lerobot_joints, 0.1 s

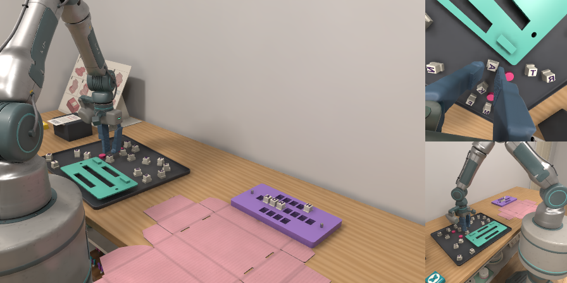R joints -46 39 110 0 31 15, 391 367 809, 0 -1 -100, -51 86 0, 25. Torso joints 145. Base. Camera -66 -869 1371, 55 74 -38, 81 -59 2
{"j1.pos": -45.6, "j2.pos": 39.3, "j3.pos": 109.8, "j4.pos": -0.1, "j5.pos": 31.1, "j6.pos": 15.3, "grip.pos": 28, "t1.pos": 145.0, "forward.pos": 0.0, "left.pos": 0.0, "turn_left.pos": 0.0}

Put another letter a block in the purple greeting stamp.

{"j1.pos": -45.6, "j2.pos": 39.9, "j3.pos": 109.7, "j4.pos": -0.1, "j5.pos": 30.6, "j6.pos": 15.4, "grip.pos": 28, "t1.pos": 145.0, "forward.pos": 0.0, "left.pos": 0.0, "turn_left.pos": 0.0}
